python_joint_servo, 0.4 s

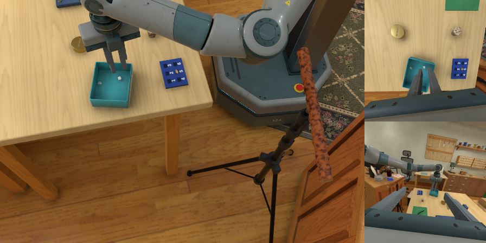R joints 49 28 -27 106 -72 69 -38, 599 -7 298, -5 98 -19, 100 6 1, 128. L joints 63 49 -50 79 -111 104 -55, 688 459 68, -1 -1 -100, -97 -25 1, 18. Torso joints 726. Camera 608 1033 898, -8 -43 -90, -99 11 3
right.servo_j([0.849, 0.483, -0.478, 1.854, -1.259, 1.207, -0.668])
right.gripper.move(0.128)
left.servo_j([1.107, 0.860, -0.874, 1.375, -1.937, 1.812, -0.953])
left.gripper.move(0.018)
torso.move(0.726)

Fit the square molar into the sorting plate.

right.servo_j([0.850, 0.482, -0.478, 1.853, -1.259, 1.208, -0.668])
left.servo_j([1.106, 0.854, -0.880, 1.363, -1.951, 1.798, -0.956])
